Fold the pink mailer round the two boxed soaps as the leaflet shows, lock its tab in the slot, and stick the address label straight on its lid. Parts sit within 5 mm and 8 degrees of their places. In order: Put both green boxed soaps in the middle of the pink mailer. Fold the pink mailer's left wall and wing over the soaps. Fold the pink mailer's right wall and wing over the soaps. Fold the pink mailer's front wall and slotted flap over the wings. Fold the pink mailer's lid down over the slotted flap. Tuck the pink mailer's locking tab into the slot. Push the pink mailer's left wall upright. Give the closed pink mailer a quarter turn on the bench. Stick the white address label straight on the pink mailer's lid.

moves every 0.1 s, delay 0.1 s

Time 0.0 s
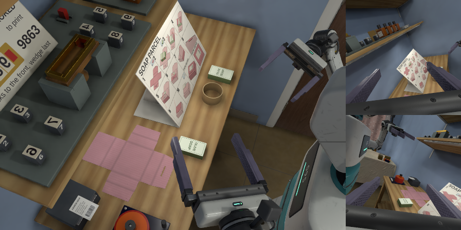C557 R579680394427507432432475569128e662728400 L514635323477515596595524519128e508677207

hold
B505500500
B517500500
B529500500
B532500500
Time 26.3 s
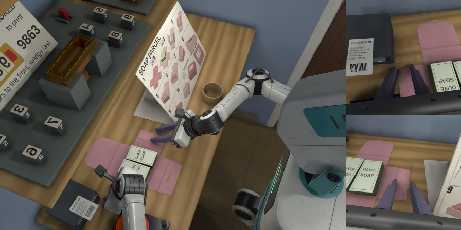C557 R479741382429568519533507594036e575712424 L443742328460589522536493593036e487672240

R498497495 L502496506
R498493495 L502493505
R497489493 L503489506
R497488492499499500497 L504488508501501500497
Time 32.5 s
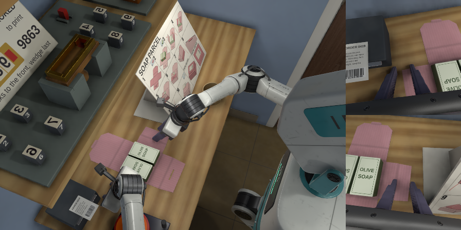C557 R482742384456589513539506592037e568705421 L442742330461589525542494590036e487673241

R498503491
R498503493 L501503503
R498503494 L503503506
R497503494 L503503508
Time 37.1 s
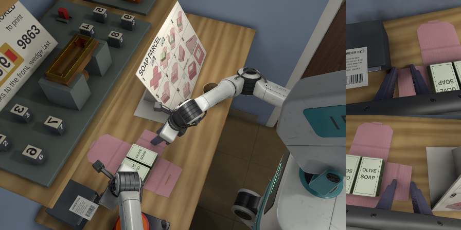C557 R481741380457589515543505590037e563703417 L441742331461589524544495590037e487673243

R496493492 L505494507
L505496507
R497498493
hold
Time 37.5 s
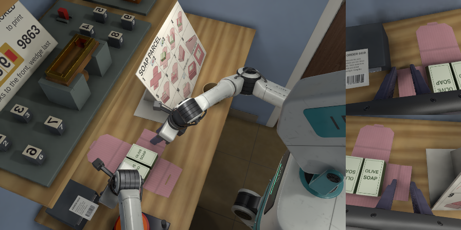C557 R480739380457589515543505590037e563702417 L441739332461589524544495590037e487672243

hold
R496498493 L504499506
R496497491 L504499508501502499500
R496496490 L504497509
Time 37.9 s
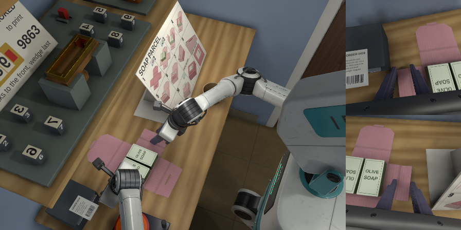C557 R480738380457589515543505590037e562702417 L441739332461589524544495590037e487672243

R496496491498500501500 L505497510
R496496492 L505497509
R497494494 L504495507
R497494494 L504494507
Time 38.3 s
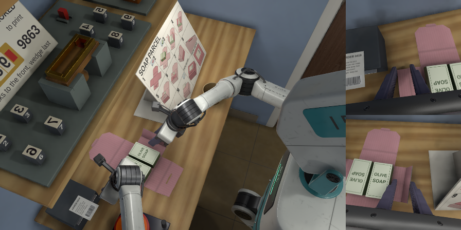C557 R479736377456589514543507590036e561701415 L442738335461589525545494589036e486671245

R497495494 L504495507
R497496495 L504496507
R497497495 L504497506
L503498505
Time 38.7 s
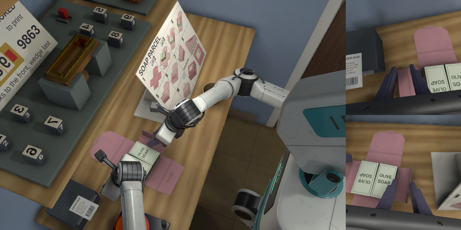C557 R478734374456589514543507590036e559700413 L443735337462589525545494589036e486670247

hold
hold
hold
hold
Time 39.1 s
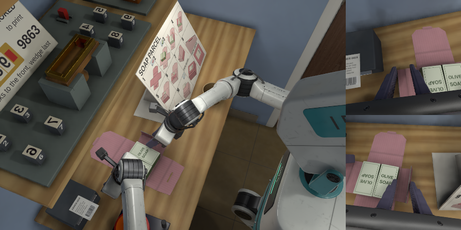C557 R477734374456589514543507590036e558699413 L444735338462589525545494589036e486670248

R500500501500501500497 L501499503501501499497
R501501502500502500492 L502498504501502499492
R501501502 L502498504500502500500
R502502502500500500487 L502499504500501500487
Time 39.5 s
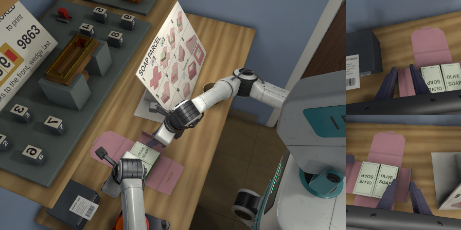C557 R477734374456589515544507590036e558699413 L444734339463589527546493588036e486670248

R502502503 L501502502499500500500
R502502503 L500505501499500501500
R501500501 L501502503500500500500
R500498498500499501500 L504497507501501499500
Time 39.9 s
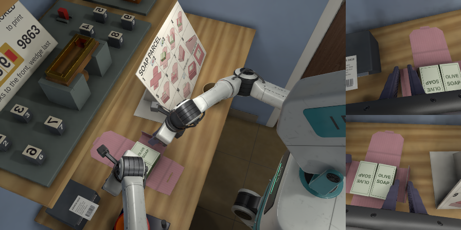C557 R478735375456589515544507590023e559700414 L445735340462589526547494588023e486670249

R499494493502495506500 L506493511501503500500
R498491489505490512506 L507491513501505501506
R497491486506486515500 L508490514501506501500e501494505
R495491483505485517509 L509491516501507501509e501494506
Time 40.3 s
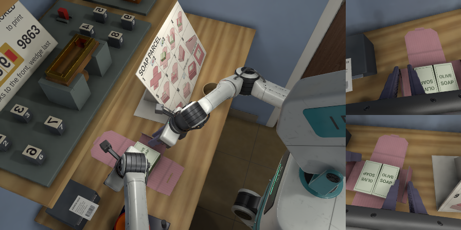C557 R478732373447584514536507593023e561701416 L447733344463589528551494586023e486669251

R495493482504485517500 L510494517501507501500
R496496482503486516500 L510497517501506501500
R496498483501488514500 L509499516501505501500
R496500485500490511500 L508501514501505501500
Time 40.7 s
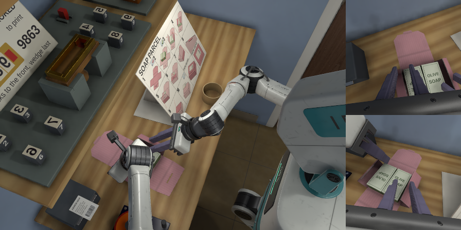C557 R476729365426567506513506599032e567705421 L451730351465588533559493581033e486667254

R497500491500494507500 L504501508
hold
R500501500
hold
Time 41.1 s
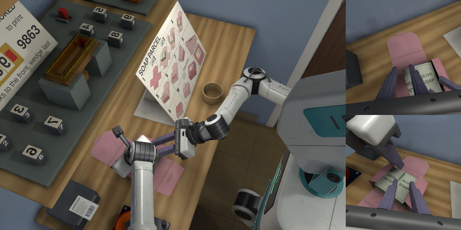C557 R475729361419558499503507600032e571709422 L453730355465587535563494578032e486668256

hold
hold
L501502501502504500500
L502504503504507499497
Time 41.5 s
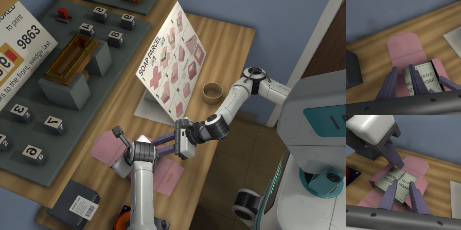C557 R475729361419558499503507600032e571709422 L453730354465587535562493578032e486668256

L502504503504506499500
R500499500 L501504503503502499500
R501491503 L501505503502500499500
R503485506499501499511 L501506502502500498500
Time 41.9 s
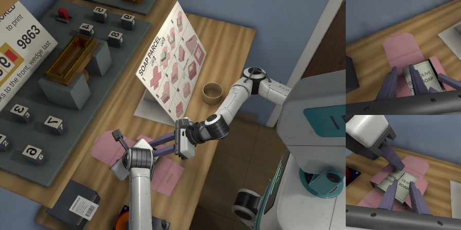C557 R475729361419558499503507600032e571708422 L454731356469585542568489573032e486670253

R504488510494506498500 L500506501502500498500
R504494512490511497520 L500507500502500499500
R505498514489513496500 L500507499
R505500514489513496529 L500508500
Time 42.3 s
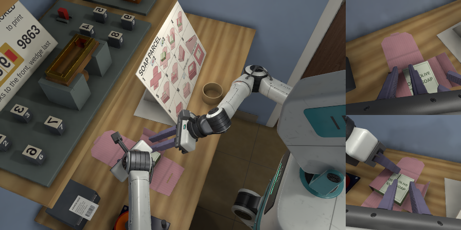C557 R477724365420560501512515598033e571707423 L454732356470584545568486572029e485672252

R505500514488514496500 L500508500
R504500514488514496510
R504500514489513496500
R504499513490512497500
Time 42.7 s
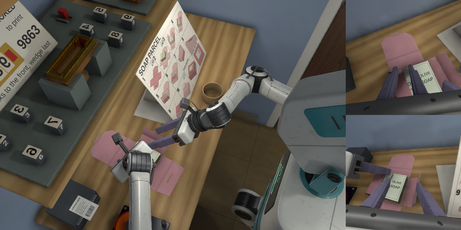C557 R479724371425565505533530590072e572708423 L454732356470584545568486572029e485672252

R503500508493507498500
hold
hold
hold
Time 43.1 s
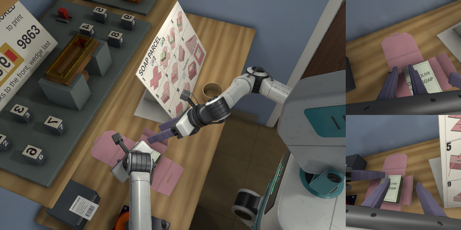C557 R481723374427568506543538582072e572709423 L454732356470584545568486572029e485672252

hold
hold
hold
R498501500
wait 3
R500510499500503505500e506507502
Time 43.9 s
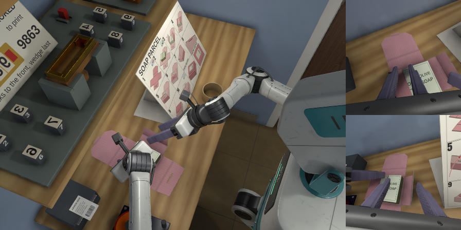C557 R480723374427568507543538582072e572709423 L454732356470584545568486572029e485672252

R500519497499504510500
R500523494500504512500
R499523491501505511500
R499518490501504509500e502515494
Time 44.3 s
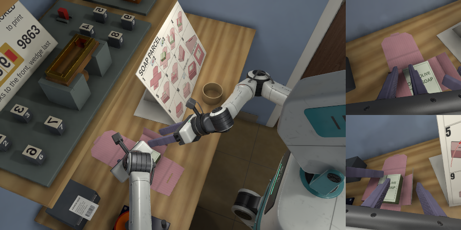C557 R481730373420559510542543580072e576715423 L454732356470584545568486572029e485672252

R498513491502503507500e495488503 L500508500500500498500
R497506494e491479504 L500507500502500497500
R496500496501501500497e491488499 L500506499505500496500
R497497495501500498500 L499505499508500494500
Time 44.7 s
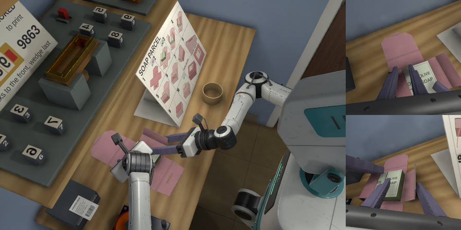C557 R480735369415550516541546579072e575714423 L454732356471584546567484572029e485673251

R497496494503500498500 L499504499509500493500
R495495493505500497500 L500504499509500494500
R495496492506499497494 L500505499508500495500
R495497491507499496500 L500505499506500495500
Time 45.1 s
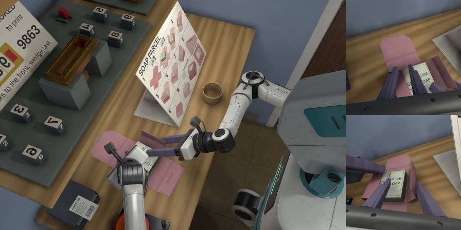C557 R479734367416552518543541581069e569712420 L454731356477579557566470569029e486677244

R494499490509500495496e478482486 L500505500504500496505
R493500490510500494500e476473485
R494500490509500495500e478473483 L502505502500500499526
R495501491507500496500e483480485 L505504505
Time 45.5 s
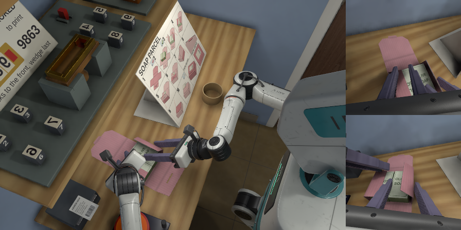C557 R476733363420555525545526585060e561704414 L454731356480575563565462566029e486679241

R495502492505500497500e488487488 L506503506499500499540
Re494491494 L507504507
R498501499500499500497e498489499 L506504508
R499501500e500491501 L507505508
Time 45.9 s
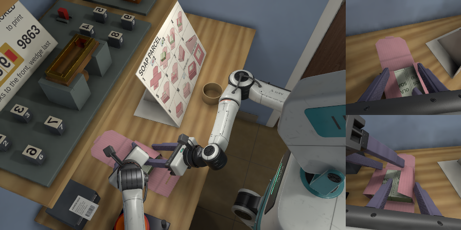C557 R475733360423556530547517587060e555698409 L456729358479576562565463567079e486678243

Re501494502 L505506504499500499500
R499500500 L503509502493500502500
L503512502487500504497
L503513502484500506500
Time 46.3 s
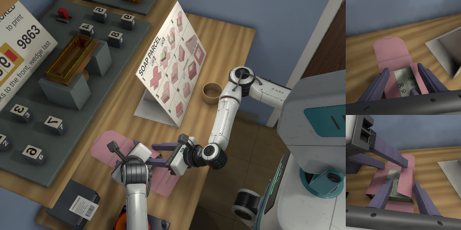C557 R475733360423556530546517587057e555694410 L457729360477578559566468568079e485676246

R499501499500500500500 L502513501484500507500e502484530
L501512500486500506500
L501511500488500505500
L502510500491500503500
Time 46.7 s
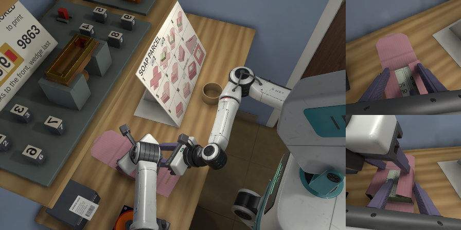C557 R475733360423556530546517587057e555695409 L458732361467586540568492573076e486669259

L501509500494500501500
L501509499497500500500
hold
L501509499
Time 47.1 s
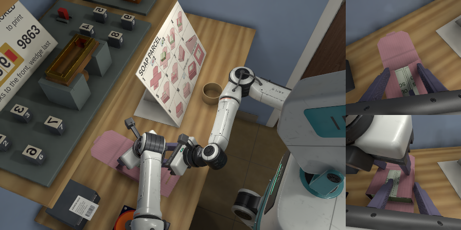C557 R475733360423556530546517587057e555694410 L458733361463587533568501573075e487667264

hold
hold
R506493499
R512487498499498500500
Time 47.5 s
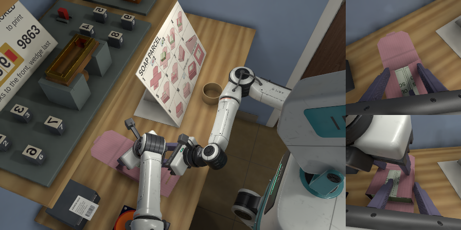C557 R475733360423556530546517587057e555695410 L458733361463587533568501573075e487667264

R512490498501493500500
R509496497503486499500
R507499495504482499500e519493522
R508500495504482499500e521492523
